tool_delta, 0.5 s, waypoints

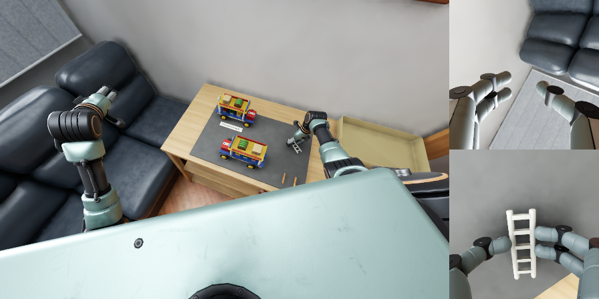R 412 778 440, -1 100 0, 92 1 38, 25, tips 0 -23 129, 12 19 130, -12 19 130. L -417 380 399, -35 43 83, -73 44 -53, 31, tips 0 24 145, 12 -24 147, -12 -23 146. Base. Camera 1563, 0 89 46, 100 0 0

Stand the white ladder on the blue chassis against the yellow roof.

R492434452548528460485t500503499i500498500m500498500 L500500500500500500499t500500500i500500501m500500500 B500500500
